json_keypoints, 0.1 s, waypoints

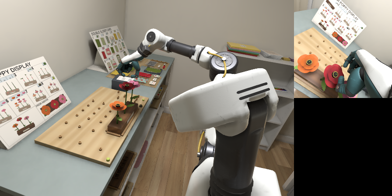R 528 -465 267, 0 1 -100, 97 24 0, 15, tips 17 26 107, 18 67 108, 6 44 74, -10 40 66, -21 39 60. Base. Camera 149 252 618, 31 -82 -49, -91 -41 11
{"arm": {"points": [528.3, -466.5, 386.8, 510.9, -469.1, 266.8, 544.8, -460.9, 266.8], "thumb": [17.3, 25.7, 106.8], "index": [17.7, 67.5, 107.9], "middle": [6.4, 43.6, 74.1], "ring": [-10.2, 40.4, 65.6], "little": [-21.3, 38.9, 59.6]}, "base": [0.0, 0.0, 0.000]}

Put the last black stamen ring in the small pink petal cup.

{"arm": {"points": [528.1, -464.2, 386.8, 511.0, -468.4, 266.8, 544.8, -460.2, 266.7], "thumb": [17.3, 26.3, 106.7], "index": [17.7, 67.6, 107.9], "middle": [6.4, 43.7, 73.3], "ring": [-10.2, 40.7, 65.2], "little": [-20.8, 38.7, 59.8]}, "base": [0.4, 0.6, -0.001]}
